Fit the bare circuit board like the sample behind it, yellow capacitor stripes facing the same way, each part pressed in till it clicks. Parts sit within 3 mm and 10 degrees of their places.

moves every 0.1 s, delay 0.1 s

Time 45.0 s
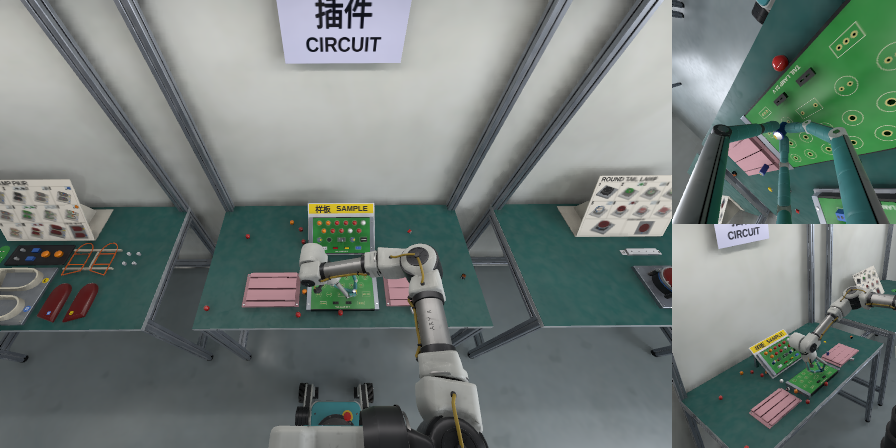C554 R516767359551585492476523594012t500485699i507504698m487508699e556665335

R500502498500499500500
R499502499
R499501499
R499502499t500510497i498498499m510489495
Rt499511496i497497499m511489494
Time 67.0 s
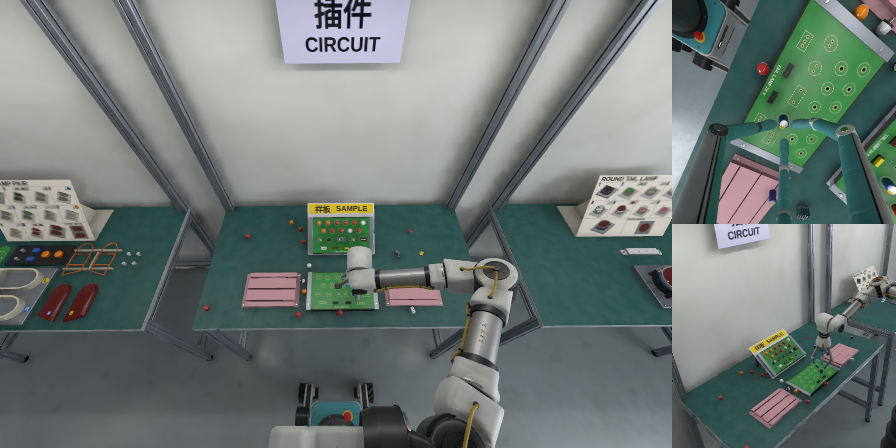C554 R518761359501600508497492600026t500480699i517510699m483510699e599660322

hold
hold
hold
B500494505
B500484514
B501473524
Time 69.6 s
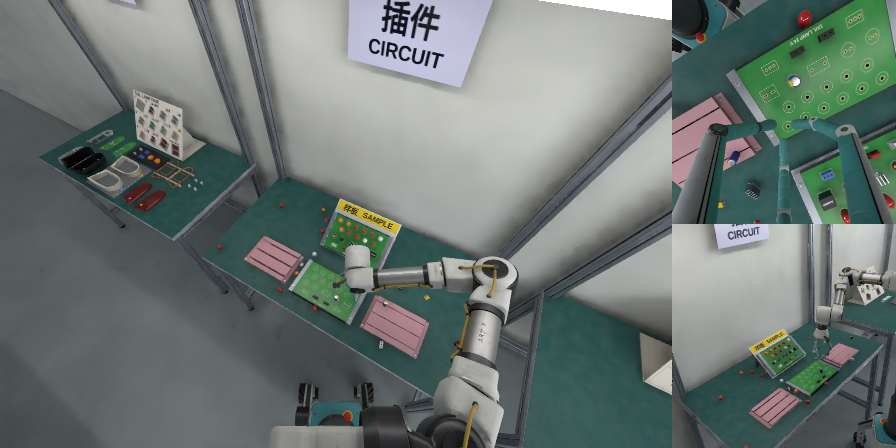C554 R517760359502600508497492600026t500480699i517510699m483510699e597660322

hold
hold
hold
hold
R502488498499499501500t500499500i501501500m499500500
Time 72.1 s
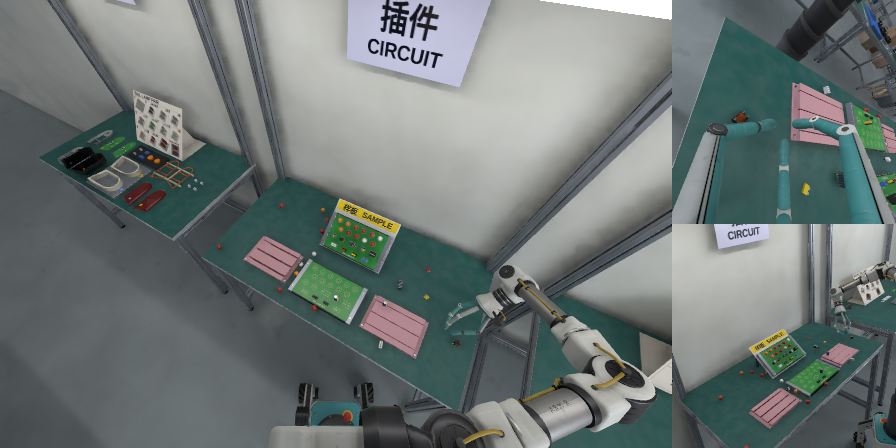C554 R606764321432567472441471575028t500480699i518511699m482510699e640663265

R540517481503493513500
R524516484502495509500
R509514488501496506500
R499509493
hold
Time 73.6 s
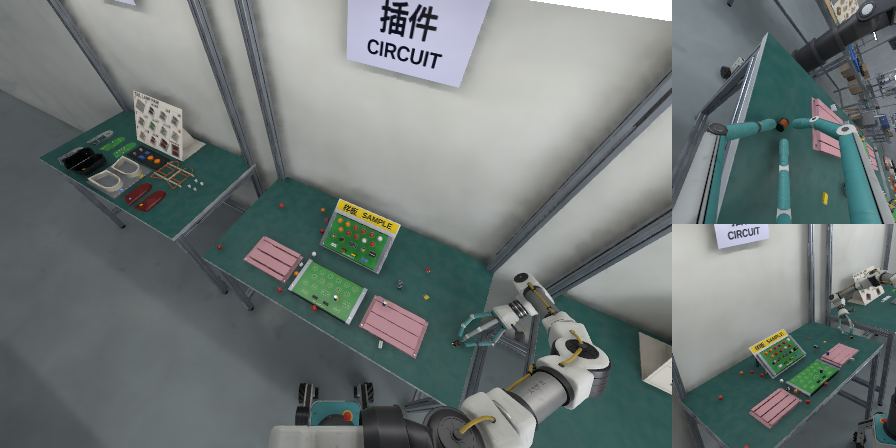C554 R618772314424556467440459568028t500480699i518511699m482510699e634673276

hold
R498498498
hold
R497499498
R493502496500501500500
R489505494
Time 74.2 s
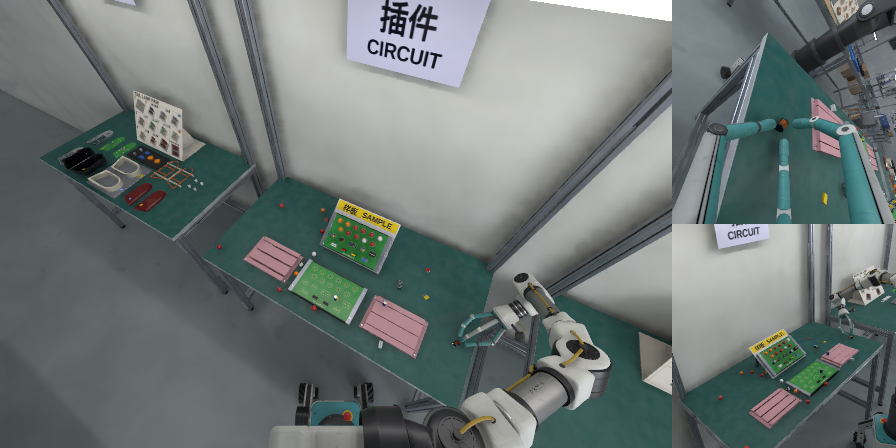C554 R618772314424556467440459568028t500480699i518511699m482510699e635672276

R487506493
R488505493500501500500
R491504495
R493503496
hold
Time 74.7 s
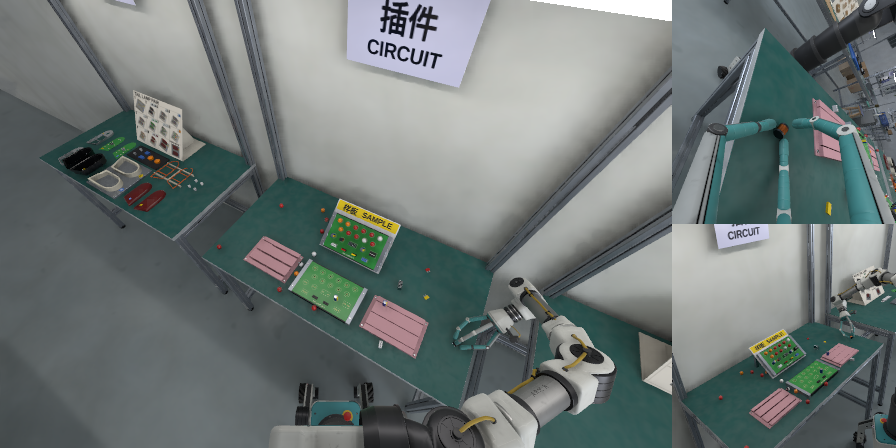C554 R614775312423556468441459569028t500480699i518511699m482510699e635672274

hold
Rt500498501
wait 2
Rt500504500i496497500m503498500
hold
Rt500504500m503498500
Rt500504500i496498500m503498500
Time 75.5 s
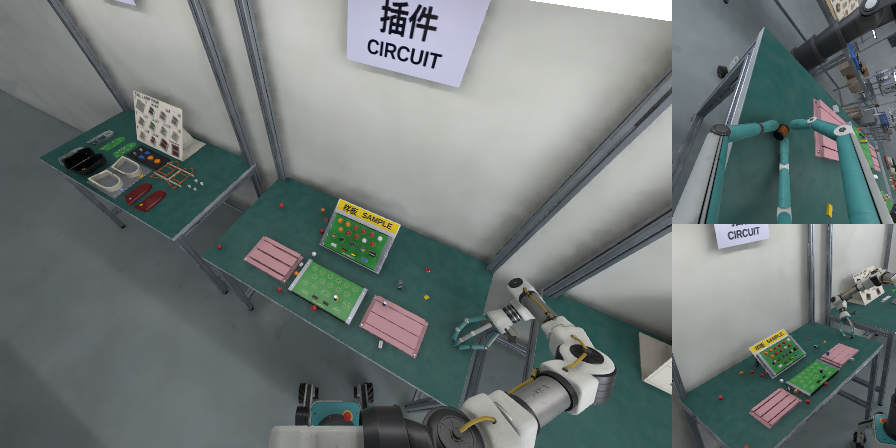C554 R613775312423556468441459569020t500484699i514508699m485509699e636672274

Rt500500501i496498500m503497500
Rt500499500i496498500m499500500
Ri496498500
Ri496498500
Rt500501500i499499500m501499500
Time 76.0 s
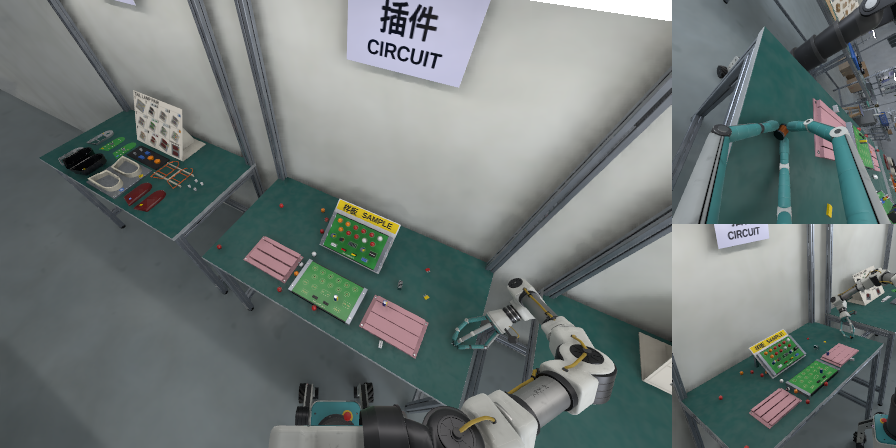C554 R613775312423556468441459569017t500484699i510506700m485509699e636673274

Rt500505498i494497497m506496498
Rm507495498
Rt500505498i494496497
Rt500505499i494496498m508495497
Rt500506499i493495498m509494497
Ri493496498
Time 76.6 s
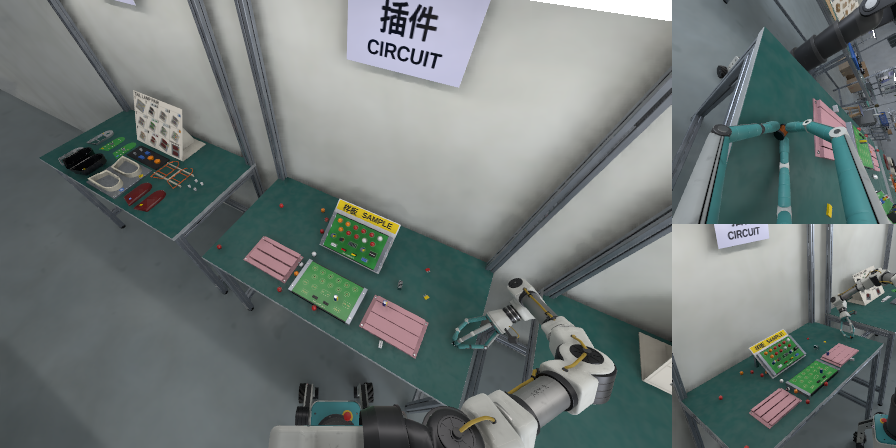C554 R613775312423556468441458569013t500486699i508505698m486509699e636673274

Rt500506498
Ri492497497m508493497
hold
R498494499
R498486499501500499500
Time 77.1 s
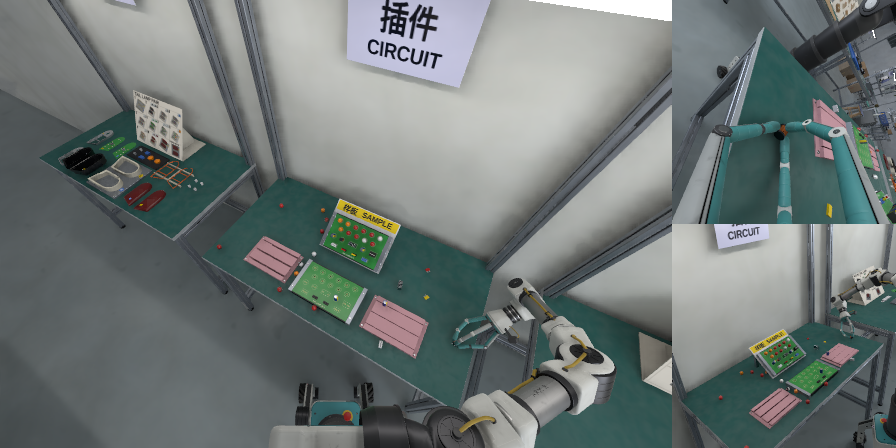C554 R613775312423556468441458569013t500486699i508505699m487509699e636673274

R490478502504499497500
R474473507508498494500t500507498i497497499
R457473513512497492500
R444476517515497490500
R437480520517496488500m507492497
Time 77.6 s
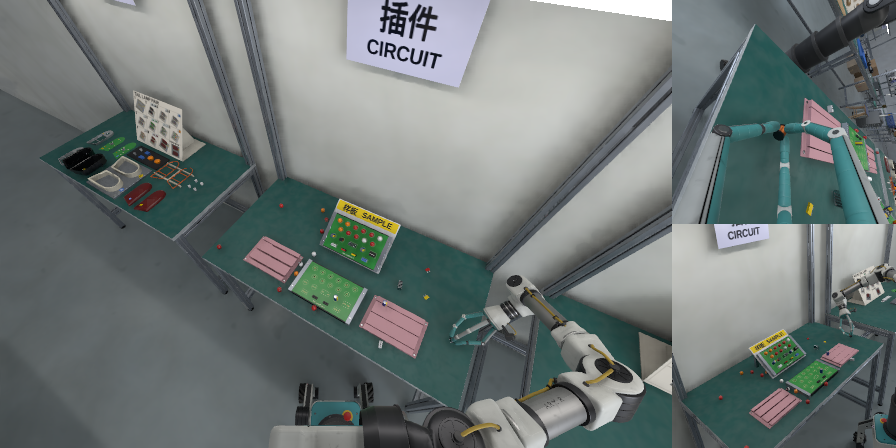C554 R606768314427562471437457565011t500486699i506504698m487509699e639665264

R434484521517496488500
R433485522517495488500t500508498m509490496
R433487521517495488500t500509497i495496498m510490495
R433488521517495487500t500510496i493495497m512489494e499497510
R433490521517495487500i494495497
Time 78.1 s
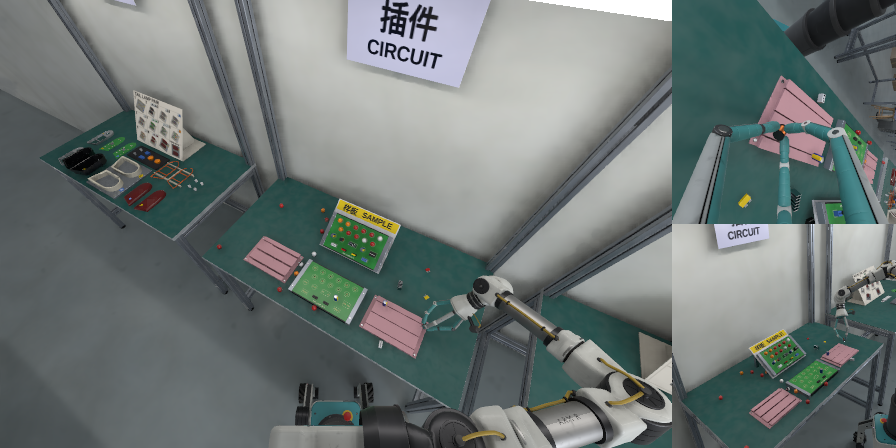C554 R579762325443580484425456549011t500486699i506504698m487508699e642661257

R433490522516495487500m511489495
R432491521516494486500t500509497i496497498m509490495
R433492523515494486500t500510497i495496498m510489495
R434493526515494487500
R436494529514494487500t500511497m511488495e472509562
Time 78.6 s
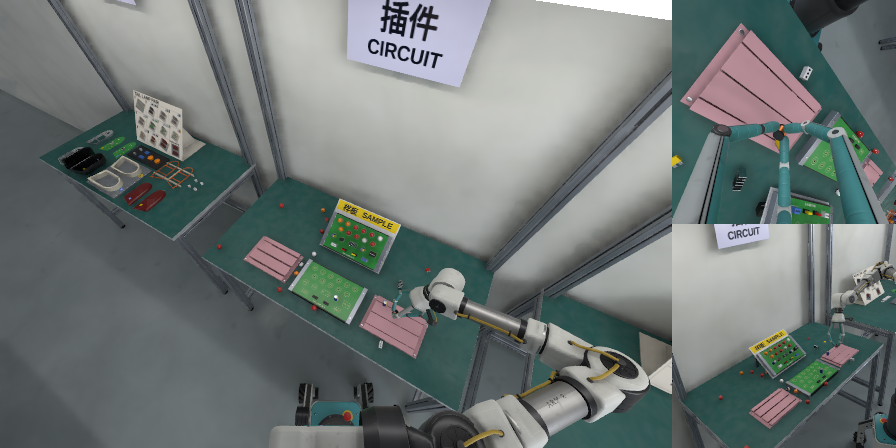C554 R552759336462593501412464531010t500486698i505503698m487508699e638662272

R437495530514494487500t500509498i497498499m509490496
R436495527514494486500t500510497i496497498m510489495
R433496520513494485500t500508498i500499500m507491497
R431497514513494484500t500509497i498498500m508490496
R430498511514493483500t500508497i499499500m507491496e425509566
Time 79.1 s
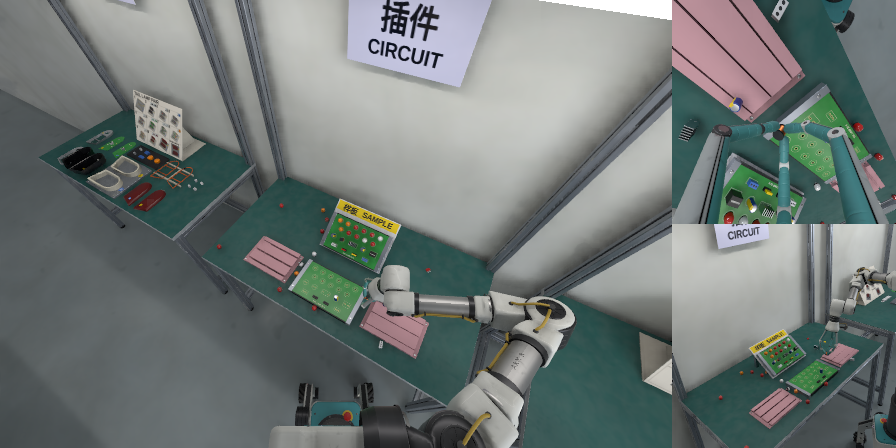C554 R525758349481597517404479516011t500486699i506503698m487508699e620667302

R431499512514493483500
R432499516513493483500
R433501519511494483500
R434503520511494483500
R439505519510494484500e409500524
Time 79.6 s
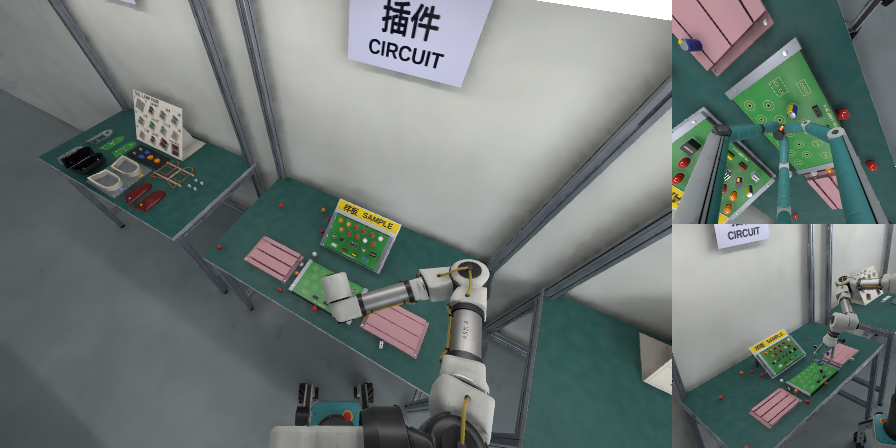C554 R497758357504594534400503504011t500486698i506504698m487508699e583671328

R446506516509495486500t500509497i498497499m509490496
R458509513507496488500t500508498i499498500m508491497
R472512508505497492500
R484512504503498495500
R493506501502499498500i499498499
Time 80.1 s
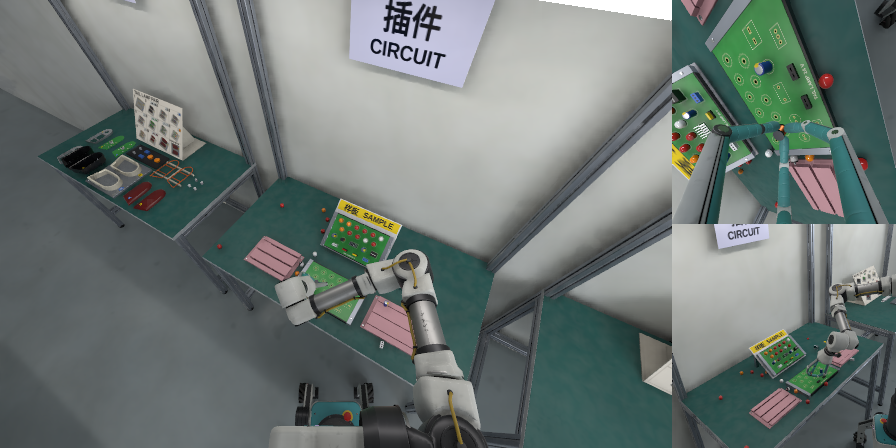C554 R478761364520587546403524498011t500486699i506503699m487508699e551672335

R498502500
hold
hold
hold
hold
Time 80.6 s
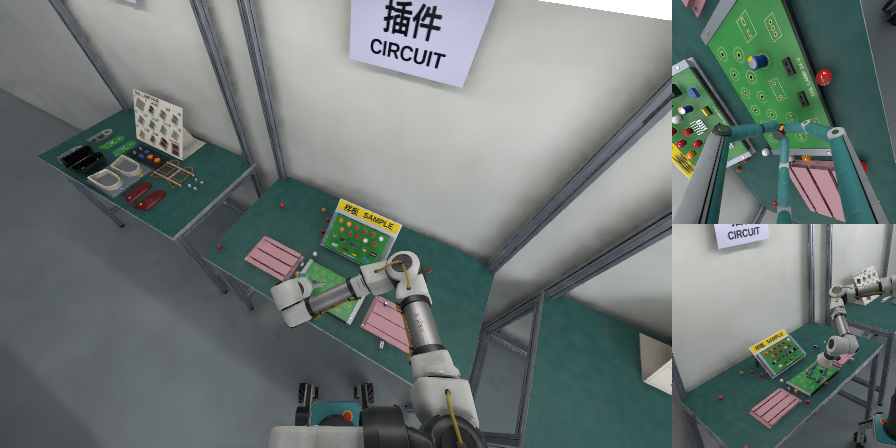C554 R476763365521585547403525498011t500486699i506503698m487508699e548673334

hold
hold
hold
R499500499
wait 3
R500503499495499501500
R500508500491499503500
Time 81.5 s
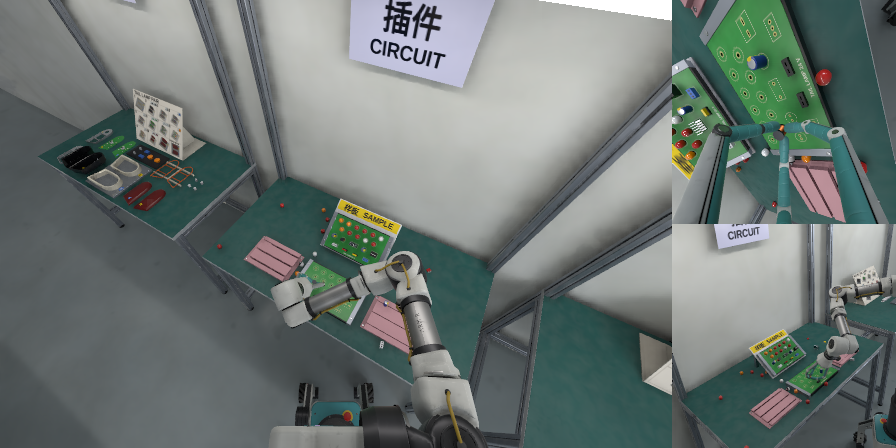C554 R476763365521586547403525498011t500486699i506503698m487508699e548673334

R501510500490500503500
R501510500492500503500
hold
R499502499
hold
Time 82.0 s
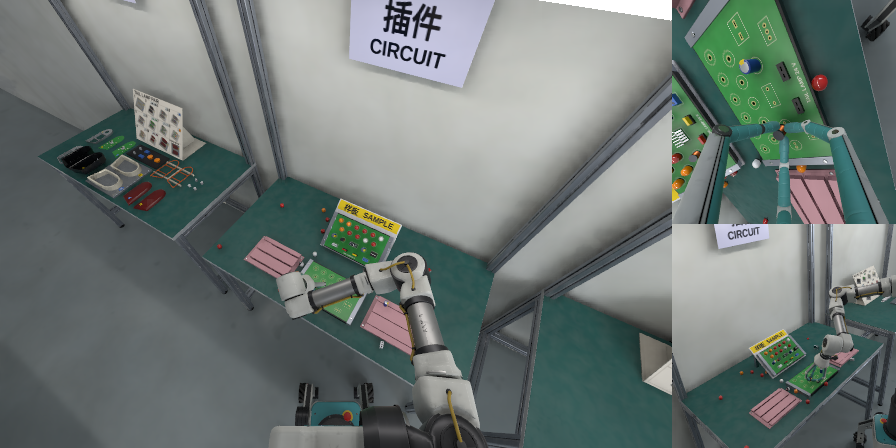C554 R476768365518591537402521495011t500486699i506503698m487508699e551675334

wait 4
R499500499
R500501499
R500502499
R500502499
R499502499
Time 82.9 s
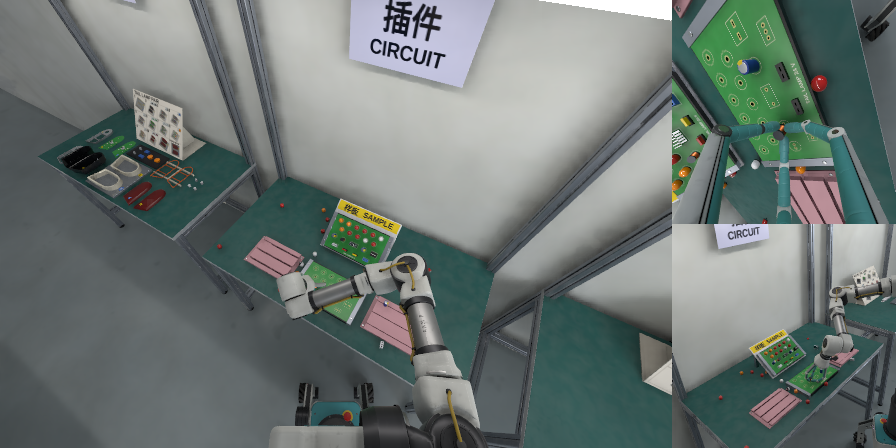C554 R476768365517591537402521494011t500486699i506503698m487508699e551675334

R499502499
hold
R499501500
hold
hold
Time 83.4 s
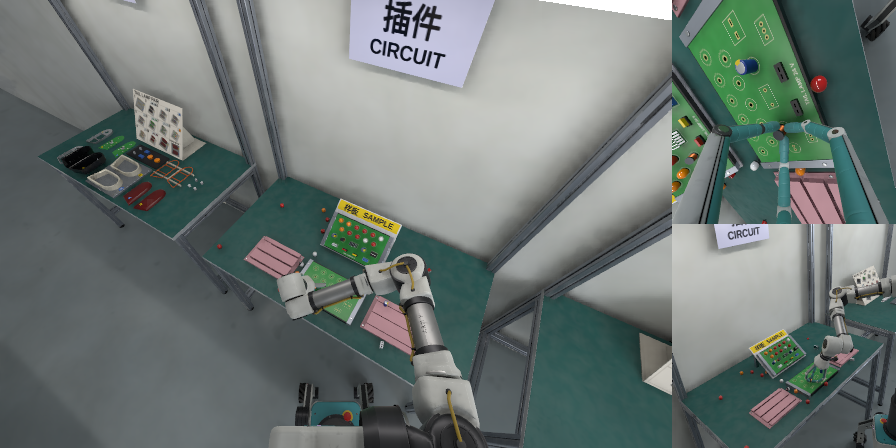C554 R476769365517591537402521494011t500486699i506503698m487508699e551676334

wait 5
R499500499
hold
R499501499
hold
hold
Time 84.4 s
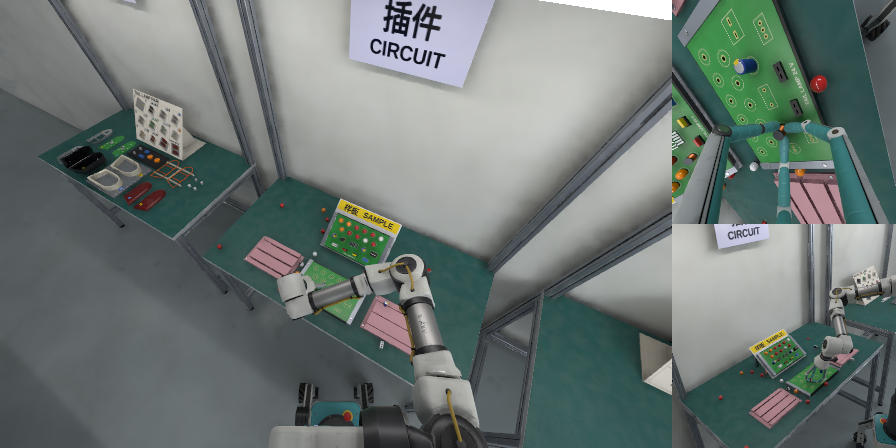C554 R476770365517591537402521495011t500486699i506503698m487508699e551676334

R499500499
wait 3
Rt500504499i499500500m504495498
Rt500499500i500500501m500500501
Ri501500500m499500500
Rt500498500i502501500m499501500
Ri502501499m498501499
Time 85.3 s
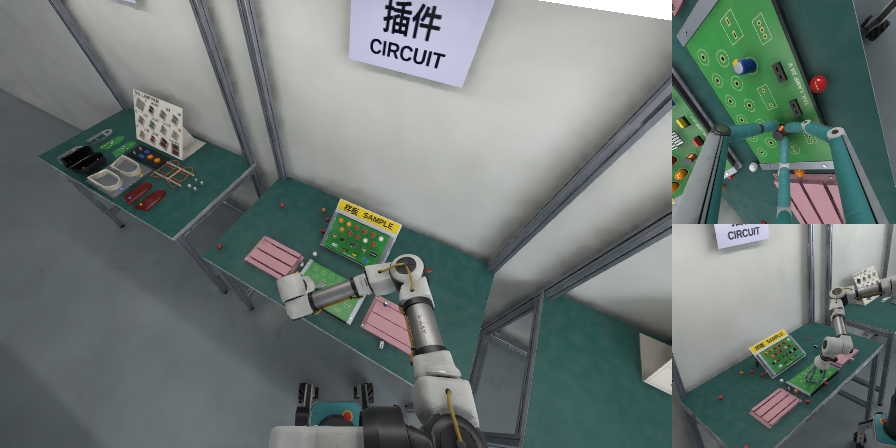C554 R476770365517591537402521494014t500484699i507503699m486509700e551677334

Rt500498500i503501500
Ri502501500
Ri505503500
R499498499t500497501i508505501m498501501
R499497499t500497500i508505501
R499496499i508505501
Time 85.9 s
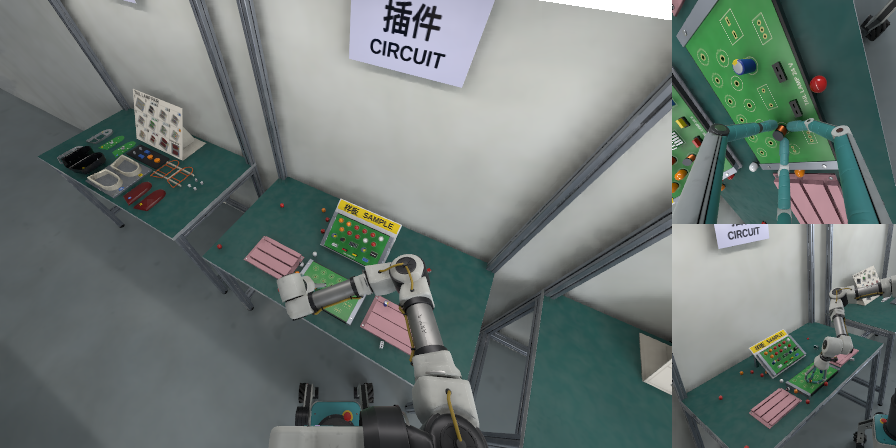C554 R476770365517591537402521495021t500482699i512506698m484510699e551677334

R499495499t500499500i507505502m499500500
R499492499i506504502
R499488499
R499485499i500501500
R499484499i498499499
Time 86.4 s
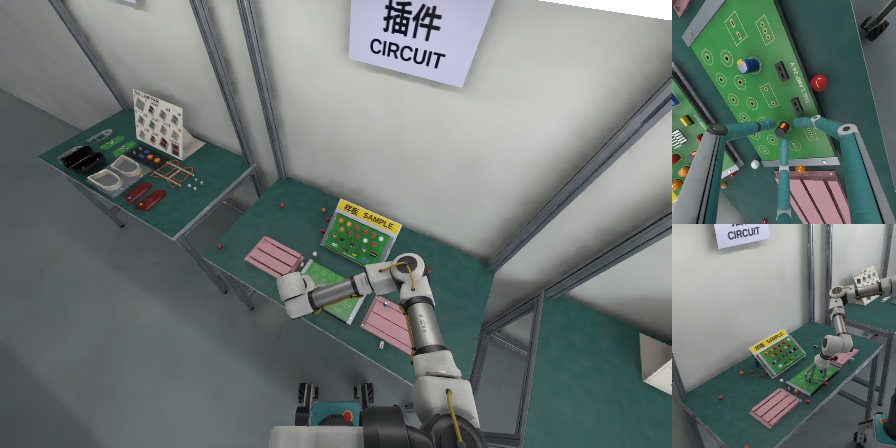C554 R476768365517591537402521495031t500479700i521512700m482511700e551675334

R500486501496500502500t500505500i494496499m504497500
R501491504489500505500
R503496507483500508500t500505500i496497500m504497500e519494500
R503499508480500510500t500505500i496498500m504498500e520498499
R503500508479500510500t500505500i496498500m504498500
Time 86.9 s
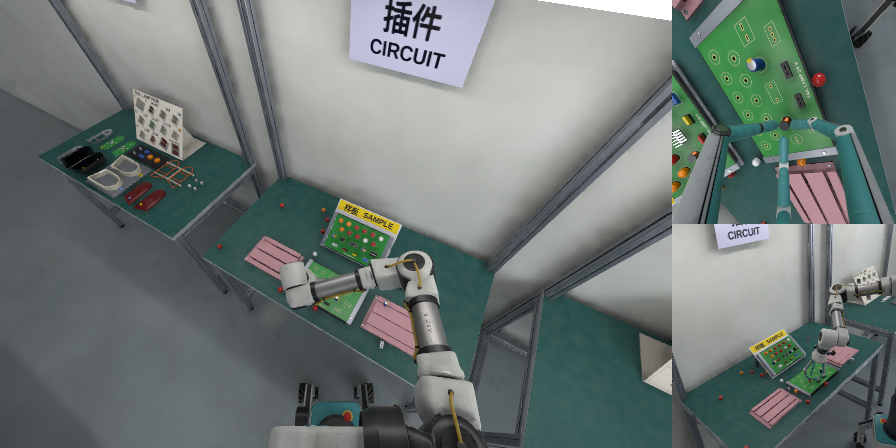C554 R476763365513595527401515493020t500484700i515508699m486508699e555672334

R502501507479500510500t500505500i496498500m504498500
R502500506484500508500t500505500i496498500m504498500
R501499503491500505500t500505500i496498500m504498500
R500501500t500505500i496498500m504498500
R499504499499500500500t500505500i496498500m504497500
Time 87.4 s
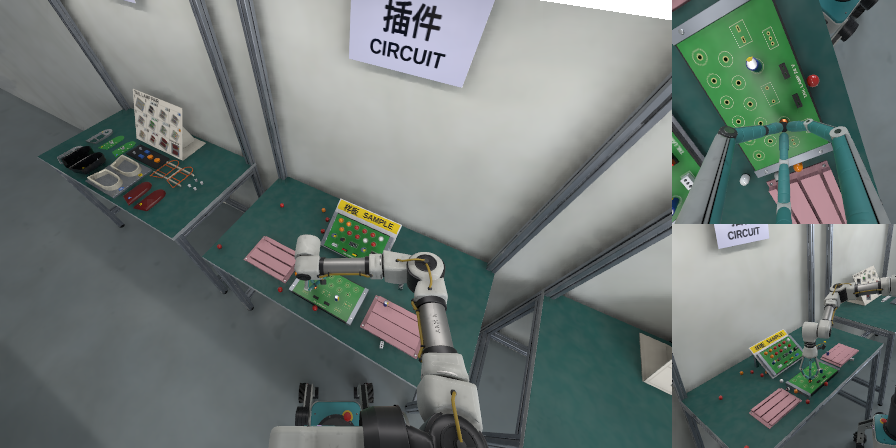C554 R477764367500600501400500490006t500492700i509505699m492505700e561673333

R499507499t500504500i496498500m504497500
R499508499i496497500m504497500
R499508499t500503499i498498499m503498499
R499511499t500507497i493495496m508495496
R500513499t500512495i488493494m513492494
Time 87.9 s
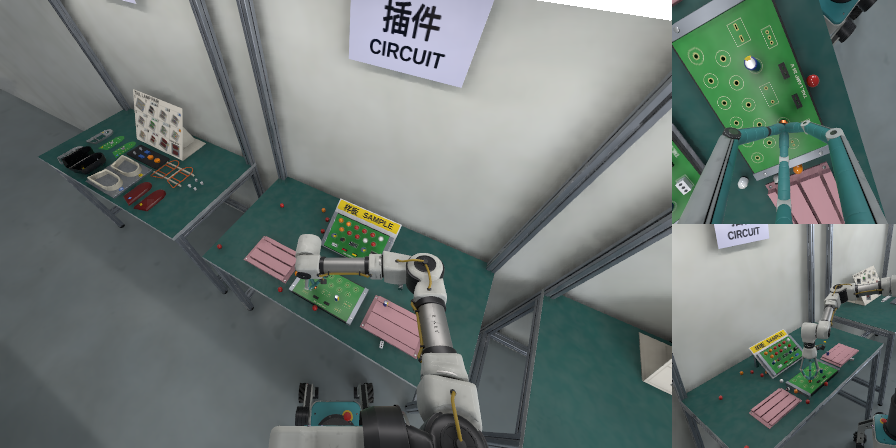C554 R476766367500600500400500490000t500495700i506504700m494503700e560675334

R500513499t500513495i485491494m516491493
R500513498i486492494
hold
R499513498
hold
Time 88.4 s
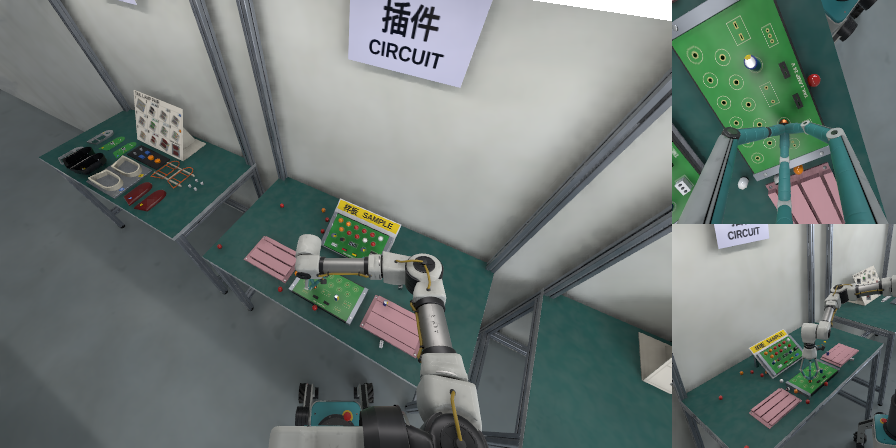C554 R476766369500600501400500490000t500497699i505503698m496504699e559675335

hold
R499507498m514491494
R500502498t500506498i492495497m508494497
Rt500495500i502501500m498500500
R499501497t500487501i509505501m490505501
Rt500487501i510505501
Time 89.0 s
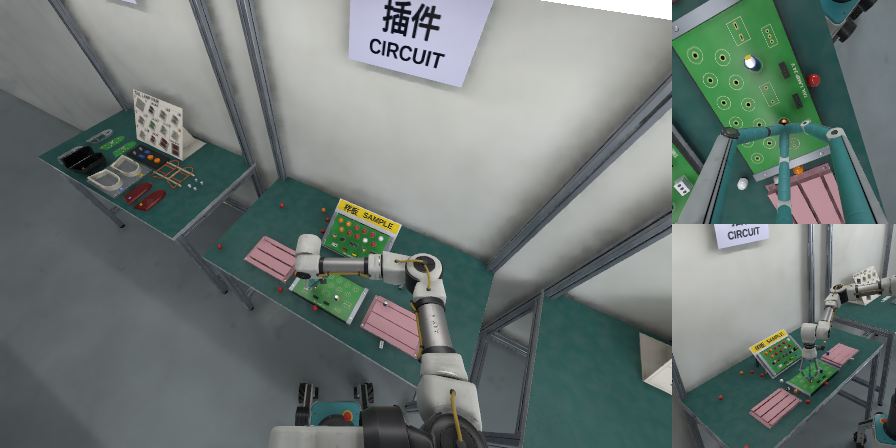C554 R476766367500600500400500490000t500494698i506503698m495503698e560675334

R500501498t500489501i509505501m490506501
hold
Rt500499500m499501500
Rt500501500
R499495499
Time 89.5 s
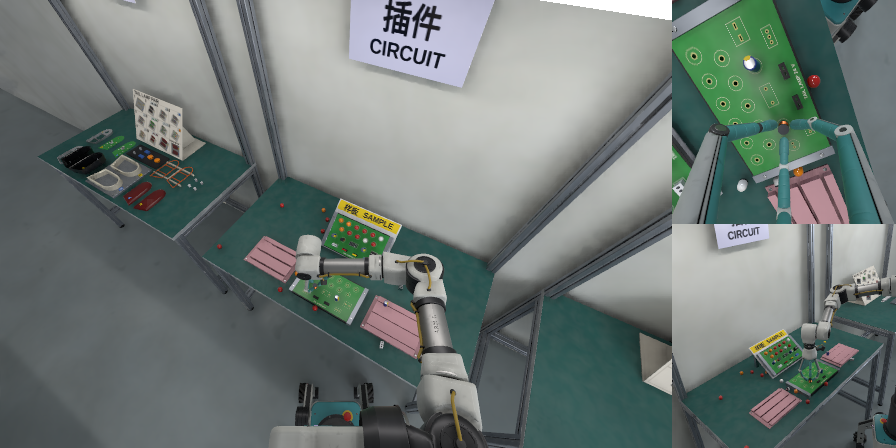C554 R477767367500600500400500490023t500482699i515509699m485509699e560675333

R499488499
R499481499
R499478499
R506477499500501500500t500494500i505503500m495503500e509486501
R518475500500502500500t500491500i507504500m492504500e521484499
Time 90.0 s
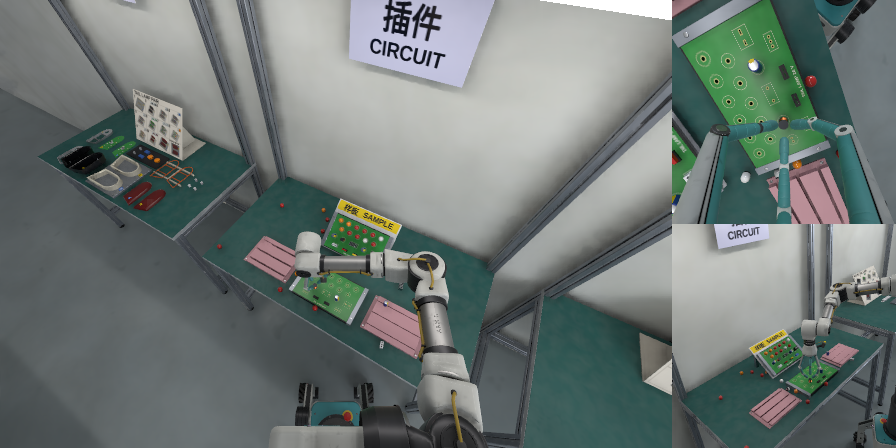C554 R477761367500600500400500491022t500483699i515509699m485509699e561673334

R534477500500504500500e534484496
R548481500500506500500
R558487500500507500500
R562491500500506499500
R563494500499506499500
